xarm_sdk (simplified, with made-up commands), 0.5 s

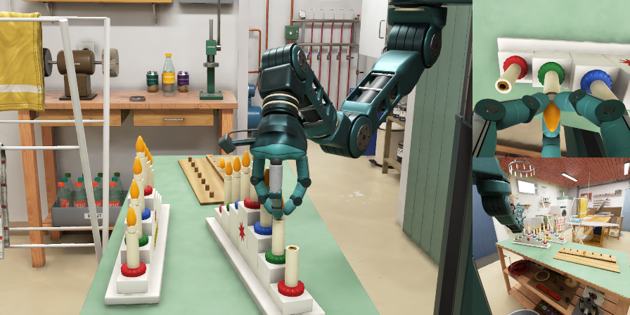R 372 487 165, -2 -2 -100, -7 -100 2, 8, tips 0 -11 151, 10 6 151, -12 7 152. Base. Camera 343 1350 479, 11 -96 -25, -99 -12 1
arm.set_servo_cartesian([372.1, 486.8, 164.9, 179.0, 1.2, -3.9])
arm.set_gripper_position(47)
arm.move_thumb(0.0, -11.2, 151.3)
arm.move_index(10.5, 6.1, 151.3)
arm.move_middle(-11.9, 6.8, 151.7)
base.move(0.0, 0.0, 0.0)

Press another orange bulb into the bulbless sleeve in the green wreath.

arm.set_servo_cartesian([372.1, 487.0, 168.5, 178.6, 1.5, -3.9])
arm.set_gripper_position(66)
arm.move_thumb(0.0, -12.5, 151.4)
arm.move_index(11.7, 6.2, 151.5)
arm.move_middle(-13.6, 8.3, 152.4)
